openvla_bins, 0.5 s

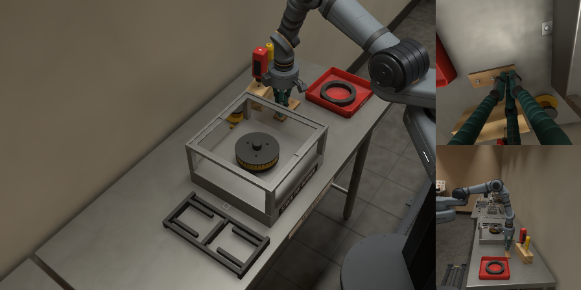R 222 -118 1565, 6 69 72, -15 72 -67, 10. Base. Camera 1087, -7 -69 -72

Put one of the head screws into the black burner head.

127 119 119 128 128 128 1 128 128 128
